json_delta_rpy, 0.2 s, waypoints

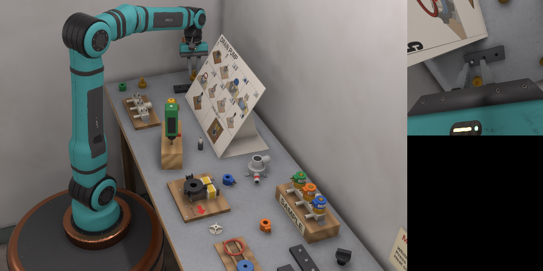R 637 25 84, -11 -14 -98, -79 61 0, 24. Camera -685 -1194 1112, 60 53 -60, 67 -74 2

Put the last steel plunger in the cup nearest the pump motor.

{"arm": {"position": {"x": 11.0, "y": -6.3, "z": -14.0}, "rotation": {"roll": 0.0, "pitch": -0.3, "yaw": -0.4}}}
